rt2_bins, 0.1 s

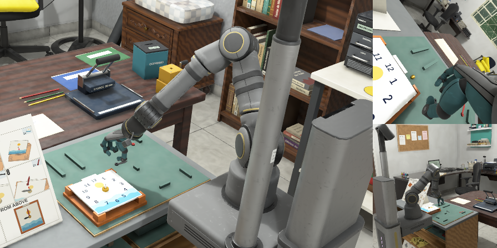R 475 132 73, 0 0 -100, 98 21 0, 15, tips 14 20 91, 14 59 91, 5 36 62. Base. Camera -593 960 974, 60 -63 -49, -68 -73 10

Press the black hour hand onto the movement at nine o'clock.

0 133 123 127 128 127 152 207 128 128 128 128 128 128 128 128 128 128 128 128
